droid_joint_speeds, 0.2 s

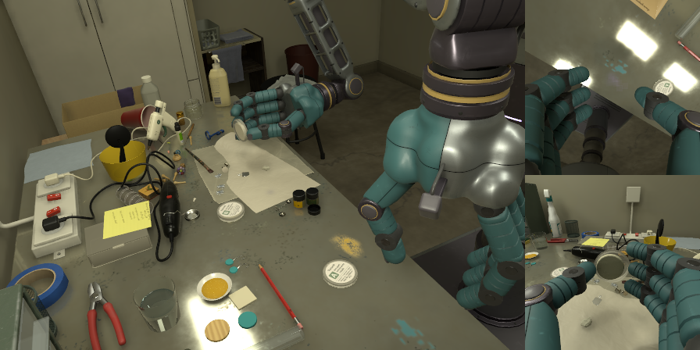R joints 44 79 -19 111 -55 -106 73, 586 -412 116, 99 13 -4, 13 -99 0, 55, tips 0 -43 232, 37 35 234, 0 40 235, -37 34 234. L joints -49 114 -96 120 100 88 57, 559 240 181, -1 0 -100, 57 -82 0, 76, tips 0 54 232, 37 -50 235, 0 -51 235, -37 -50 234. Torso joints 243. Camera 899 535 610, -28 -79 -55, -91 40 -10

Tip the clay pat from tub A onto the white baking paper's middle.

[0.42, 0.28, 0.36, -0.47, -0.43, -0.16, -0.21, 0.80, 0.000, 0.000, 0.000, 0.000, 0.000, 0.000, 0.000, 0.000, 0.000, 0.000, 0.000, 0.000, 0.00, -0.01, -0.01, 0.00, -0.01, 0.00, 0.00, 0.62, 0.000, 0.000, 0.000, 0.000, 0.000, 0.000, 0.000, 0.000, 0.000, 0.000, 0.000, 0.000, -0.005]
